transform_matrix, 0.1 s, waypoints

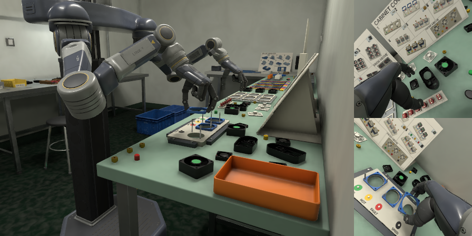R 477 -82 98, 0 0 -100, 98 19 0, 56, tips 15 10 124, 24 81 125, 6 81 125, -10 43 56, -22 42 50. L 452 405 97, 0 0 -100, -100 1 0, 72, tips 15 -3 124, 24 -90 125, 7 -91 125, -10 -40 66, -22 -39 60. Base. Camera 775 -791 267, -45 85 -26, 88 47 0
right matrix: -0.190 0.982 -0.002 0.477 0.982 0.190 0.002 -0.082 0.003 -0.002 -1.000 0.098; gripper: 0.056; thumb: 0.015 0.010 0.124; index: 0.024 0.081 0.125; middle: 0.006 0.081 0.125; ring: -0.010 0.043 0.056; little: -0.022 0.042 0.050
left matrix: -0.009 -1.000 -0.001 0.452 -1.000 0.009 -0.005 0.405 0.005 0.001 -1.000 0.097; gripper: 0.072; thumb: 0.015 -0.003 0.124; index: 0.024 -0.090 0.125; middle: 0.007 -0.091 0.125; ring: -0.010 -0.040 0.066; little: -0.022 -0.039 0.060
base: 0.000 0.000 0.000

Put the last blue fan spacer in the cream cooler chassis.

right matrix: -0.008 1.000 -0.003 0.488 1.000 0.008 0.007 -0.118 0.007 -0.003 -1.000 0.084; gripper: 0.041; thumb: 0.016 0.020 0.124; index: 0.023 0.075 0.125; middle: 0.006 0.077 0.125; ring: -0.011 0.043 0.056
left gripper: 0.073; index: 0.024 -0.091 0.125; middle: 0.007 -0.090 0.126; ring: -0.010 -0.040 0.065; little: -0.021 -0.039 0.059
